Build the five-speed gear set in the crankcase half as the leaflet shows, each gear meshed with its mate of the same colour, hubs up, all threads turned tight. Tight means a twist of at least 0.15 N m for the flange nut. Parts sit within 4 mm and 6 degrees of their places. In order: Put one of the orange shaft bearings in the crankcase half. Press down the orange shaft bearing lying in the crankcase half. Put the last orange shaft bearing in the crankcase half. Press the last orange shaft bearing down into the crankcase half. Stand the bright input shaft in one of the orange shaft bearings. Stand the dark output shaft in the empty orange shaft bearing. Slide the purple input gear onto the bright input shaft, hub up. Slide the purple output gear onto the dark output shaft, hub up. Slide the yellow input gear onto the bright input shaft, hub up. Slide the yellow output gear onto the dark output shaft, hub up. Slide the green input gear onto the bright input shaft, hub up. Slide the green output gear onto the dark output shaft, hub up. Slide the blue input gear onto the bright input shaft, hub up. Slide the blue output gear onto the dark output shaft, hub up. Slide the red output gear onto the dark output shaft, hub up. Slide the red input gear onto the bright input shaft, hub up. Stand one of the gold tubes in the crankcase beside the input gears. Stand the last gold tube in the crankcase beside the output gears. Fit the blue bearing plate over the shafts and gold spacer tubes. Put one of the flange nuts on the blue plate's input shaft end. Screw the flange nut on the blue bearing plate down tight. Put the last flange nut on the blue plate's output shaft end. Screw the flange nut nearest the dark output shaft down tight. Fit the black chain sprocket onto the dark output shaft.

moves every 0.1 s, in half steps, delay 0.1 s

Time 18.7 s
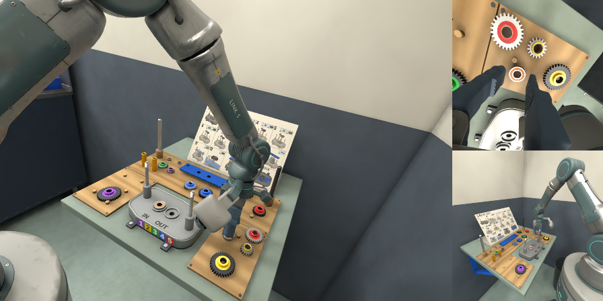C528 R523622356496599490469489406041e469488329

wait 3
R497516497501500498500
R496532499
R496538499
R498526499
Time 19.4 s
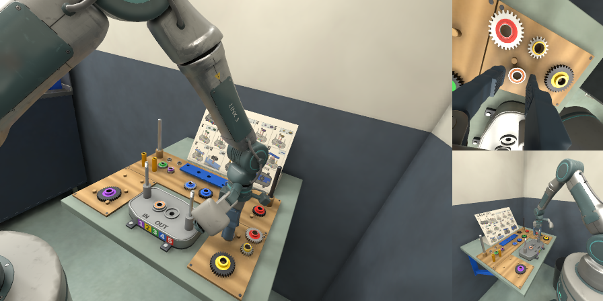C528 R523626356497599490468490406041e471489330

R498514499
R500502500
R499498502
hold
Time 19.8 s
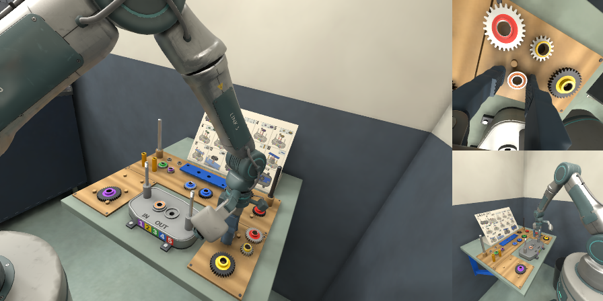C528 R523630356497599490468490406041e473491331

hold
R498496499500500500482
hold
hold
R497498497
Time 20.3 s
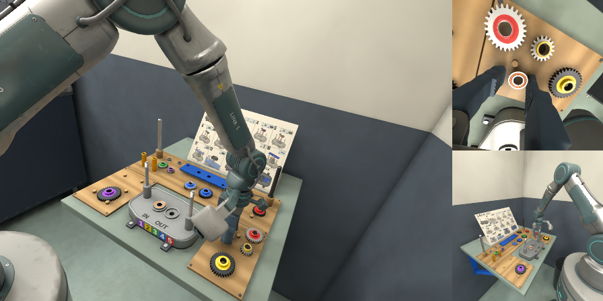C528 R523629356497599490468490406037e473492331

hold
hold
R498498499
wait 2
R497466500
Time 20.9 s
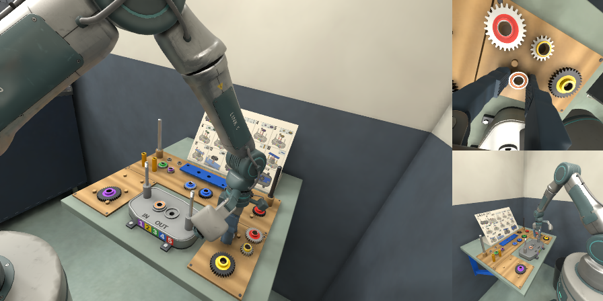C528 R523629356497599490468490406033e473492331

R493434505
R476416524
R453426544
R429450560
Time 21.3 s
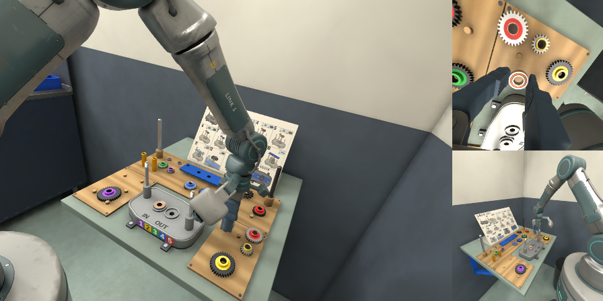C528 R520618359497599490468490406033e467486329

R412474558
R398498543
R390508526
R387516502
